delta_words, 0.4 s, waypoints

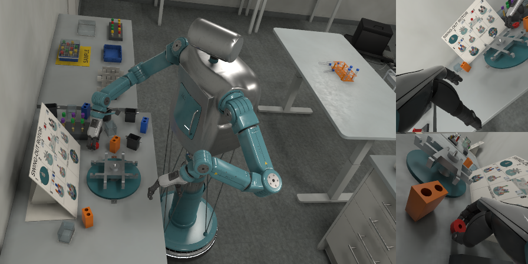R -270 1308 1346, 0 100 0, -20 0 -98, 27, tips 15 26 124, 22 69 125, 4 68 124. L 77 1126 936, 0 100 0, 99 0 15, 96, tips 15 10 124, 21 -102 125, 4 -103 125. Base. Camera 1329, 12 64 76, 98 -18 0

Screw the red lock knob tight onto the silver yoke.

R right 9 up 39 near 14 ccw 3 close 15t503520494i498485496m500495498 Lt500500500i500500500m500499500 B500500500
